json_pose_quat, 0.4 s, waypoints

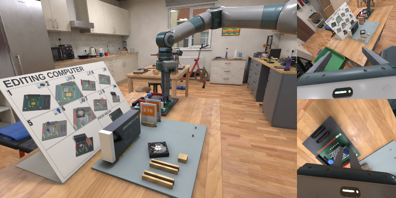R 623 -335 91, -1 -1 -100, -50 86 0, 23. L 553 483 329, 48 -62 -62, -86 -47 -20, 128. Base. Camera 552 478 337, 19 -93 -32, -98 -19 -3
{"right": {"position": [0.623, -0.335, 0.091], "rotation": [0.004, 0.262, -0.965, 0.004], "gripper": 0.023}, "left": {"position": [0.553, 0.483, 0.329], "rotation": [0.143, 0.751, -0.494, 0.415], "gripper": 0.128}, "base": [0.000, 0.000, 0.000]}

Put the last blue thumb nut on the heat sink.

{"right": {"position": [0.623, -0.334, 0.082], "rotation": [0.005, 0.002, -1.000, 0.003], "gripper": 0.000}, "left": {"position": [0.554, 0.482, 0.329], "rotation": [0.142, 0.751, -0.494, 0.415]}}
